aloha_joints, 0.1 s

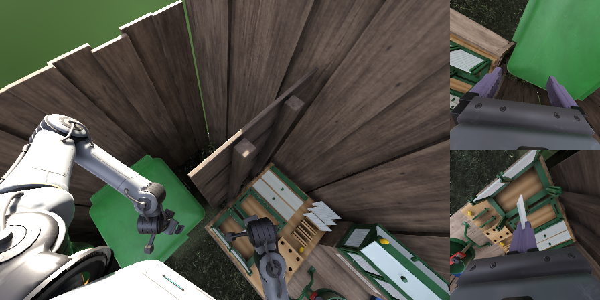R joints -17 12 -37 124 -5 -103 83, 243 -73 268, 0 0 -100, 64 77 0, 3. L joints 51 57 -120 136 -49 -58 152, 110 230 234, 0 0 -100, 0 100 0, 94. Torso joints 760. Base. Camera 211 28 1019, 35 19 -92, 48 -88 0
[0.892, 0.995, -2.102, 2.368, -0.859, -1.009, 2.653, 1.00, -0.297, 0.214, -0.643, 2.165, -0.079, -1.803, 1.447, 0.03, 0.760, 0.000, 0.000, 0.000]

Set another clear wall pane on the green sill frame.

[0.893, 0.997, -2.103, 2.368, -0.858, -1.007, 2.651, 1.00, -0.208, 0.155, -0.766, 2.075, -0.129, -1.819, 1.442, 0.00, 0.760, 0.000, 0.000, 0.000]
